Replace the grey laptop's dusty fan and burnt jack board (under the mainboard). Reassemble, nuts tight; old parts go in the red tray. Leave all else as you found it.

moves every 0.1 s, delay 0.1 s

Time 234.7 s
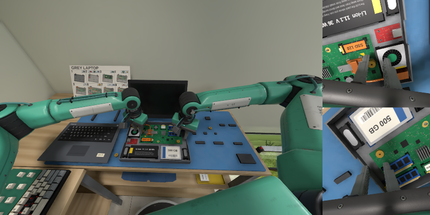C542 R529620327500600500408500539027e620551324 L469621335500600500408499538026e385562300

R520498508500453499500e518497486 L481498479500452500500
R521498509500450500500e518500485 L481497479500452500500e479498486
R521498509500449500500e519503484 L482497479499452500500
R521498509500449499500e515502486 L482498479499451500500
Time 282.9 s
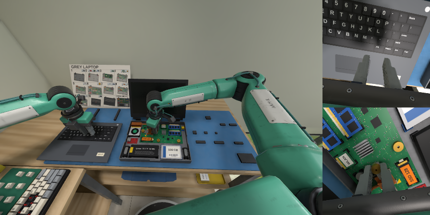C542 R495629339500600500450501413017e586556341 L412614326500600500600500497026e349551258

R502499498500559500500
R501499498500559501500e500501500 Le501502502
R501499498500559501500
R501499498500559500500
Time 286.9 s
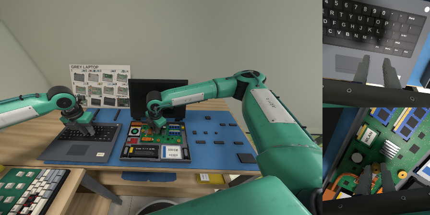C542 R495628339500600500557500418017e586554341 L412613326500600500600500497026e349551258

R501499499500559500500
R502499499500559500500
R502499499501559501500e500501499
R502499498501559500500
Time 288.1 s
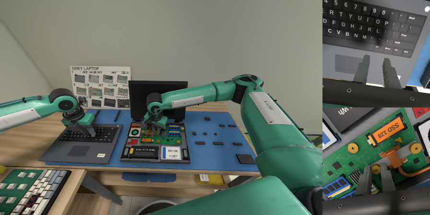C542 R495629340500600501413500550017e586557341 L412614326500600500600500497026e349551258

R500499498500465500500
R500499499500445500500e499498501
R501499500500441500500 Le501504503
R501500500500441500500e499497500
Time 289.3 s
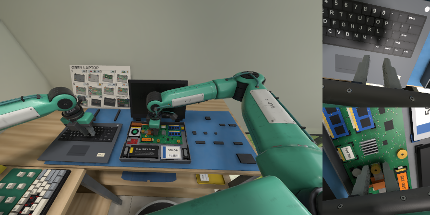C542 R495629339500600500499500400025e586555341 L412614326500600500600500497026e349552258

R501500499500441500500
R500499499500441499500
R501499499500441499500
R501499499500441500500e500500500
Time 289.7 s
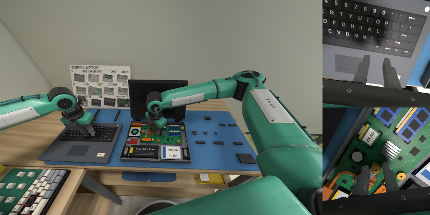C542 R495629339501600500578500437025e586555341 L412614326500600500600500497026e349552258

R501500499500441500500
R501499500500441500500
R501500499500449500475e500497500
R501499499500491500500
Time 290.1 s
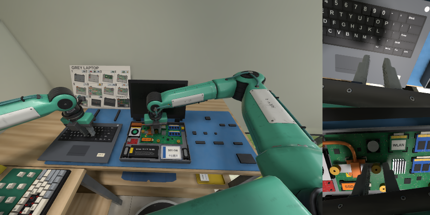C542 R495629339500600500598500521025e586555341 L412614326500600500600500497026e349552258

R501499499500535500500
R501499499500555500500
R501499499500559500500
R501499499500559500500
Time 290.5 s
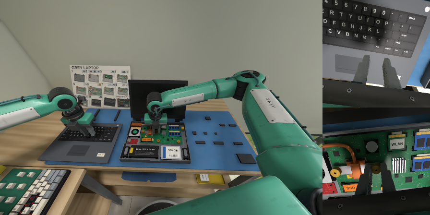C542 R495629339500600500600500493017e586555341 L412614326500600500600500497026e349552258

R501499499500559500500e500499500
R501499499500559501500 Le501499502
R501499499501559500500
R501499499501559500500
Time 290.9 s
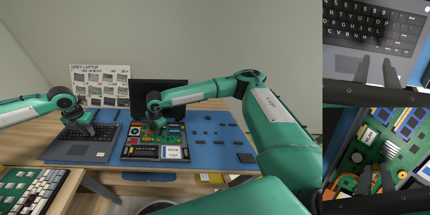C542 R495628339500600500557500418017e586554341 L412613326500600500600500497026e349551258

R501499499500559501500
R502499499500559501500
R502499499500559500500
R502499498500559500500
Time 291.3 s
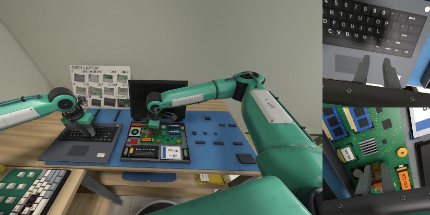C542 R495629339500600500471500404017e586556341 L412614326500600500600500497026e349551258

R501499498500559500500e500500500
R501499498500559500500 Le501501502
R501499498500559500500
R501499498500559500500
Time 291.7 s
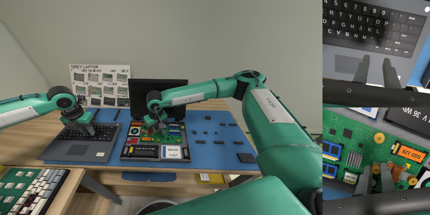C542 R495628339500600500407501463017e586554341 L412613326500600500600500497026e349551258

R501499498500559500500
R501499498500559501500
R501498498500555501500
R501498498500534500500
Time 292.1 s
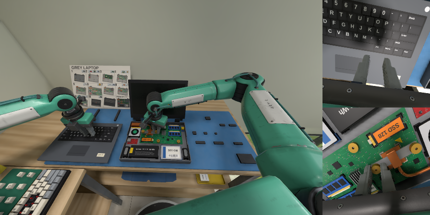C542 R495629339500600501413500549017e586557341 L412614326500600500600500497026e349551258

R500498498500512500500
hold
hold
R500498498500475500510
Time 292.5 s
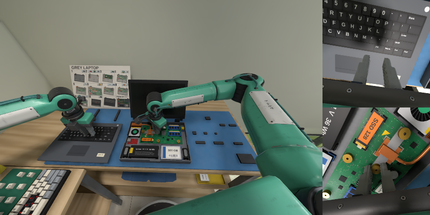C542 R495629339501600501432500574017e586557341 L412614326500600500600500497026e349551258

R500498498500450500508
R501499499500441500500e498498500
R501500500500441500500
R501499500500441500500
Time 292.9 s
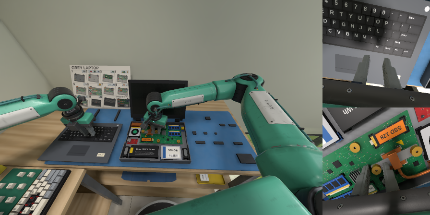C542 R495629339500600501403500523025e586557341 L412614326500600500600500497026e349551258

R501499499500441499500
R501499499500441499500e499496500
R500499499500441500500 Le501501502
R500499499500441500500
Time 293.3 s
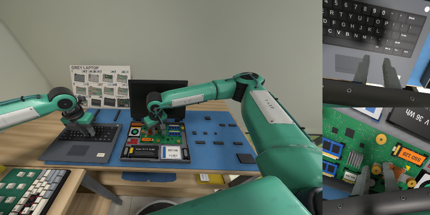C542 R495628339501600501421501439025e586555341 L412613326500600500600500497026e349551258

R501499499500441500500
R502501499499441499500
R501499500500441500500
R500499499500441500500
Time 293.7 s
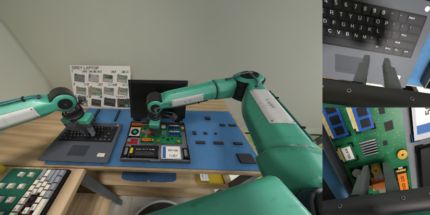C542 R495629339501600500499500400025e586555341 L412614326500600500600500497026e349551258

R501499499500442500500
R501499499500442500500e499497500
R501499499500449500475
R500498499500490500500
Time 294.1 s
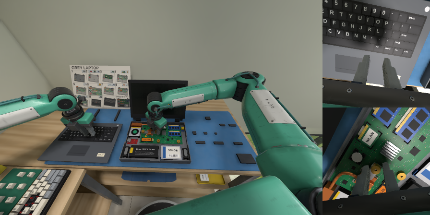C542 R496629339500600500577500436025e586555341 L412614326500600500600500497026e349551258

R501499499500535500500
R501499499500555500500
R501499499500559500500e500500500
R501499499500560500500 Le501499502
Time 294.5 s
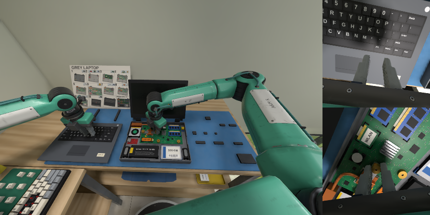C542 R495629339500600501557500418017e586555341 L412614326500600500600500497026e349551258

R501499499500559500500
R501499499500559501500
R501499499500559501500
R501499499500559500500
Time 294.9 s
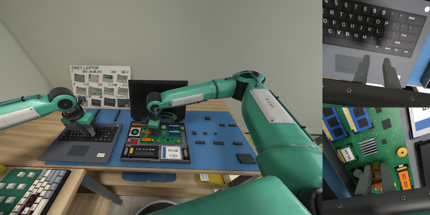C542 R495629339500600500470500405017e586555341 L412614326500600500600500497026e349551258

R501499498500559500500
R501499498500559500500
R501499498500559501500
R501499498500559501500e499500500
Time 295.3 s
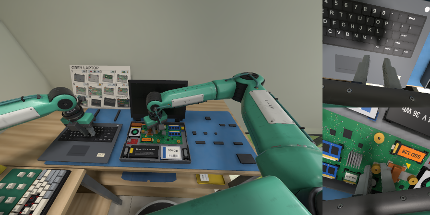C542 R495629339501600500407501463017e586557341 L412614326500600500600500497026e349551258

R501499498500559500500
R501499498500559500500
R501499498500551500510
R500499498500510500508
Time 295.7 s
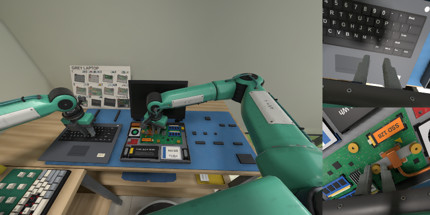C542 R495629339501600501413500549017e586557341 L412614326500600500600500497026e349551258

R500499498500466500500
R501499500500445500500e499497500
R501499500499441500500
R501499500500441500500
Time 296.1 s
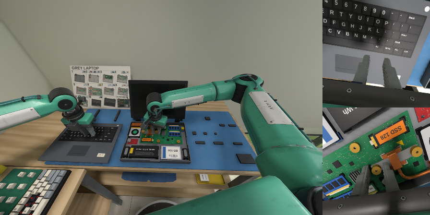C542 R495629339501600501403500523025e586557341 L412614326500600500600500497026e349551258

R501500499500441500500
R501499499500441500500e499497500
R500499499500441500500
R500499499500441500500
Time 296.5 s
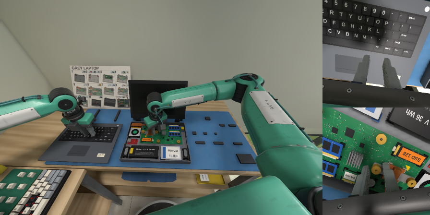C542 R495629339500600500421500439025e586556341 L412614326500600500600500497026e349551258

R501499499500441500500
R501499500500441500500e499497500
R501499500500441500500
R501499499500441500500
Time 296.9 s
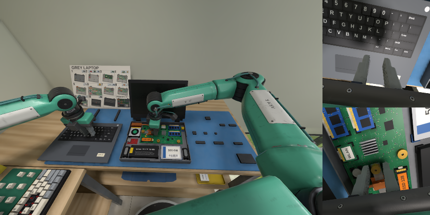C542 R495629339500600500499500400025e586555341 L412614326500600500600500497026e349551258

R501500499500441499500
R501499499500441499500e497498501
R500499499500441500500 Le500501501
R500499499500441500500e501497500
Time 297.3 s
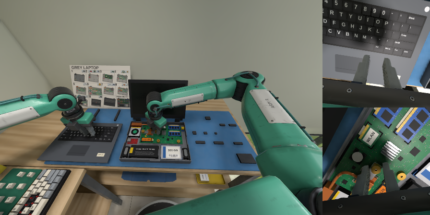C542 R495629339501600500577499437025e586555341 L412614326500600500600500497026e349551258

R501500499500449500475
R501498500500491500500
R501500499500535500500
R501500500500556500500
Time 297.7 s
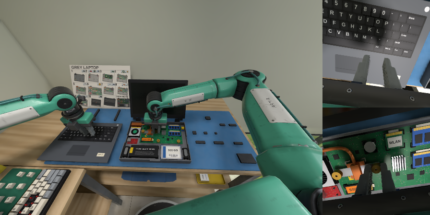C542 R495628339500600500599500489017e586554341 L412613326500600500600500497026e349551258

R501499500500560501500e500501500
R501499499500560501500
R501499499500559500500
R501500499500559500500
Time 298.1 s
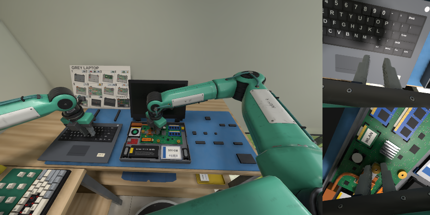C542 R495629339500600500557500418017e586555341 L412614326500600500600500497026e349551258

R501500499501560500500e500499500
R501499499501560500500
R500499499500559500500
R500499499500559501500
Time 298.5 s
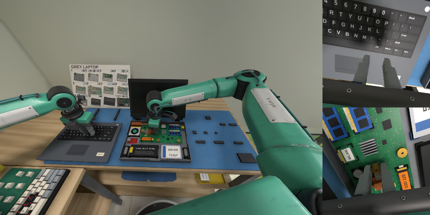C542 R495627339501600501471501404017e586554341 L412612326500600500600500497026e349551258

R501499499500560501500
R501499499500560501500
R501499499500560500500e499500501
R501499499500559500500
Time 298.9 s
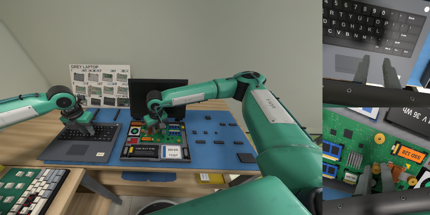C542 R495627339500600500407500462018e587555341 L412612326500600500600500497026e349551258

R501499499501555500500
R501500499500535500500
R501500500500513500500
hold
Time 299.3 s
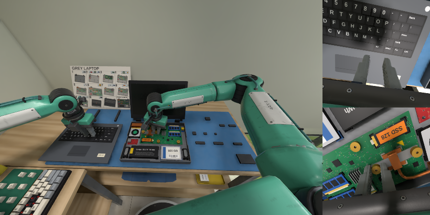C542 R495630339500600500406500534017e587558341 L412615326500600500600500497026e349552258

hold
R501500499500522500500e499499500 Le501501502
R501500499500540500500
R501499499500529500500
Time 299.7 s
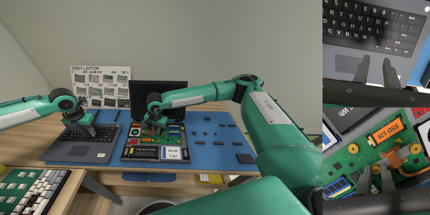C542 R495630339500600500412500548017e586558341 L412615326500600500600500497026e349552258

R501499499500511500500
hold
hold
R501499499500500500510 L487499499500500496503
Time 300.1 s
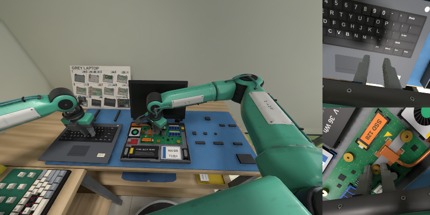C542 R495629339500600500428500569017e586558341 L412614326500600500600500497026e349552258

L472500500500500490500
L460501500499500486500
R501497499 L456501501499500485500
R501488500 L454500502500500484500
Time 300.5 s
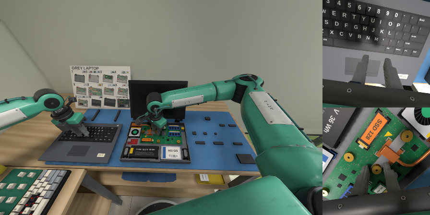C542 R495629339500600500428500569027e586558341 L402615326513599499599487496029e345555248

R500479500500499500500 L454500501500500484500
R497480499501494501500 L454500501500500484500
R495487499502489502500 L454500502499500484500
R494493500503485503500 L455499502499500485500
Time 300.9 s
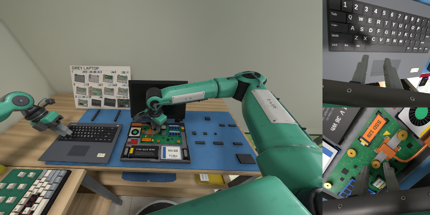C542 R495623339500600501425499567027e587555341 L381615327537593499593463496029e342559237

R493496500504482503500 L457500502500500486500e500503505
R491497499505477504500e498497500 L464503500500500487500
R488497499505473505500 L473507500500500490500
R485496499506467506500 L485514500500500495500
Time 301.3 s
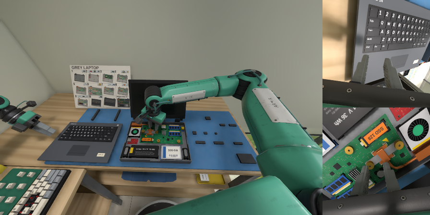C542 R491620339494600506410492543027e586553341 L362615328558582498582442497029e342561236

R482496498508460507500 L495519500
R481496497508457508500 L500513499500500500500
R480496497508457508500e501505501
R480496497508458508500e500506500 Le501498505
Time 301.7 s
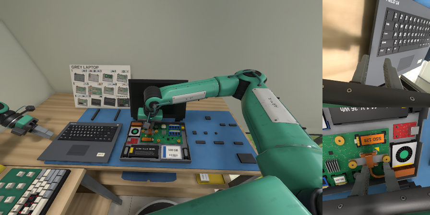C542 R483618339480598509403481486027e586554341 L358621328562579498578438497029e343564239

R480496496509457508500e499507501
R480496496508457508500e498509502 Le500504503
R480494496508457509500e496509501
R482497494508457508500e494512502
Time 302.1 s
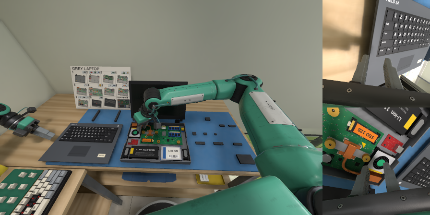C542 R474618338465594502434477428027e585558341 L358623328562579498579438496029e343564239

R482495494509457508500 L501497500
R483497492509457508500
R483496492510457508500
R484497493516460508500
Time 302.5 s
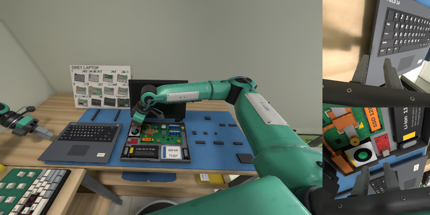C542 R465616335457590488495484401027e582562342 L358622328562579498579438497029e343564239

R484498494524463508500
R484498493528465509500
R484498492528466509500e489496501
R484498492528466509500e491496501 Le500501504
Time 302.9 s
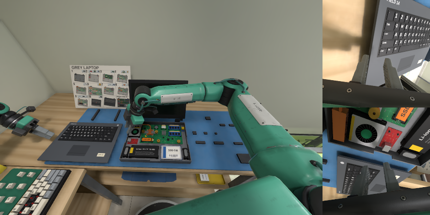C542 R458615333454588491550517415027e576564343 L358622328562579498579438497029e343564239

R484498491528466510500e492498501
R484500491528466509500
R484496491526469509500
R486500489519477506500
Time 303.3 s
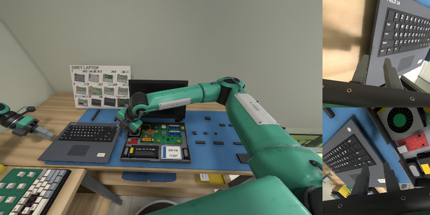C542 R450615329444583501578553466027e572562343 L358622328562579498579438497029e343564239

R486502490511486503500
R488506492505494502500
R493511494
R497516497
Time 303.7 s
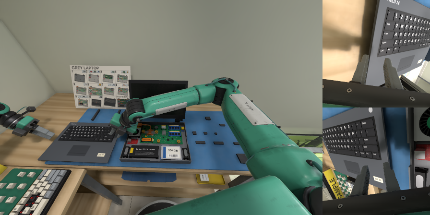C542 R443616326439579503579561496027e567564344 L358622328562579498579438497029e343564239

R499518499
R500512499
hold
hold
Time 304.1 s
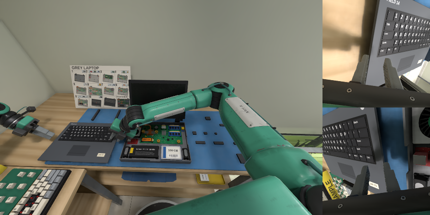C542 R442623325439579503579562496027e566568344 L358622328562579498579438497029e343564239

hold
hold
R500507501 L503507500500500501500
R499515501500500499500 L506514501
R496514500 L509514501
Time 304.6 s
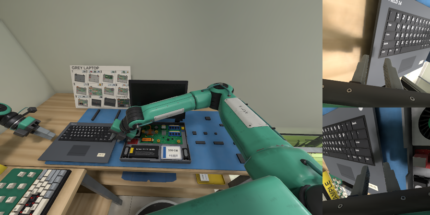C542 R442626326439579503579561496027e566569344 L358625328561579498579439497029e343564239

R493508500 L510508499
R492503500 L510503498
R493498499 L508497498
R497486499e495490501 L505485499
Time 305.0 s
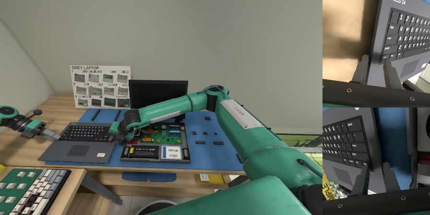C542 R439629326440580503580560496028e562572343 L362629328561579498579439497030e343566239

R500474500e500482502 L506474500
R506470499 L512470500
R514474499 L520473500
R525483500 L531483499
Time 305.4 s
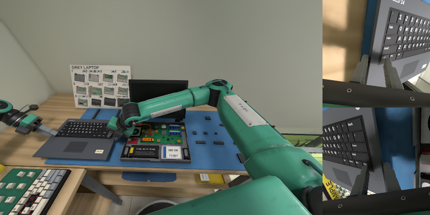C542 R441620326440580503580560496028e563565344 L364619328560580498580440497030e343563237

R535492500 L542492499e500496500
R543496500 L550497500
R548497499500499502500 L554497500
R549498499 L556498499
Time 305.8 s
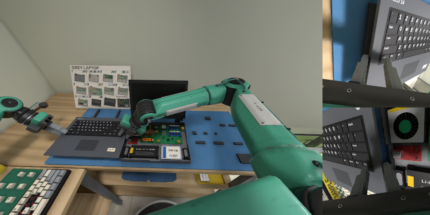C542 R457617326440580503580560496028e578563343 L381616329560580498580440497030e342562237

R549498499e551497485 L556498499
R549498500 L555498499500500498500
R549498500 L555498499e504498517
R549499499 L556498499
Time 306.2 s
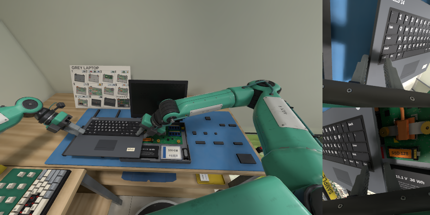C542 R479617326440580503580560496028e601562336 L403616329560580498580440498030e343562240

R549499499 L556498499
R549498499e549497466 L556499498
R549498499e548496462 L556498498
R549498500e546498458 L556498499
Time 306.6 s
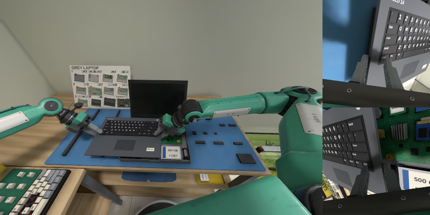C542 R501617326440580503580560496028e623561322 L425617329560580498580440498030e345562248

R549499500e542500455 L555498499
R547498500 L554498499499500498500
R543499499 L550499498
R534500499 L541501498
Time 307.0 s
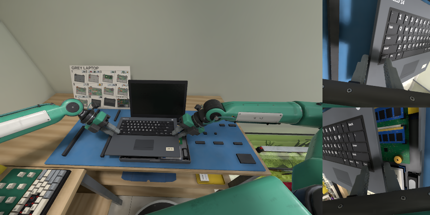C542 R523617326440580502579561496028e642561302 L446617329560580498580440498030e350562260

R524503499 L531503498
R513509499 L520509499e508502514
R504513499 L511513499e506506509
R499509498 L506509499e504507505
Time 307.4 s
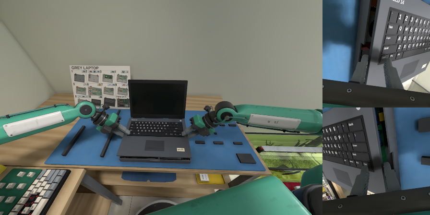C542 R533620326440580502580560496028e650561290 L456619329560580498580440498030e354562269

hold
R497499498
hold
hold
